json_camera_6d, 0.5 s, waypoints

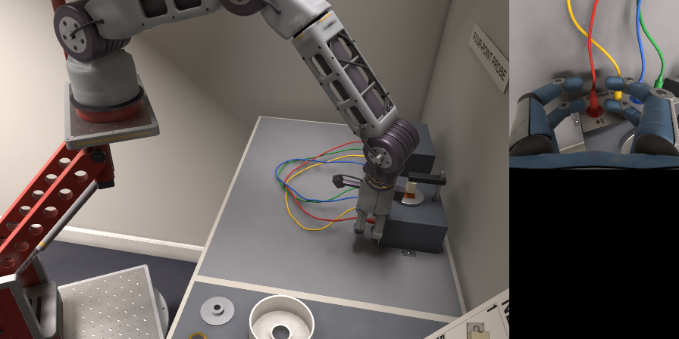R 251 117 954, 3 64 77, 25 -75 62, 27, tips 19 -21 131, 18 22 131, -18 22 131, -18 -21 131. Base. Camera 675, 1 -83 -56
{"arm": {"position": [0.251, 0.117, 0.954], "rotation": [-0.969, -0.172, 0.178, 0.246, -0.748, 0.617], "gripper": 0.027, "thumb": [0.019, -0.021, 0.131], "index": [0.018, 0.022, 0.131], "middle": [-0.018, 0.022, 0.131], "ring": [-0.018, -0.021, 0.131]}, "base": [0.000, 0.000, 0.000]}

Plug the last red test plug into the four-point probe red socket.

{"arm": {"position": [0.211, 0.044, 0.938], "rotation": [-0.969, -0.172, 0.178, 0.246, -0.748, 0.617], "gripper": 0.026, "thumb": [0.019, -0.021, 0.130], "index": [0.018, 0.021, 0.131], "middle": [-0.018, 0.020, 0.131], "ring": [-0.018, -0.021, 0.131]}, "base": [0.000, 0.000, 0.000]}
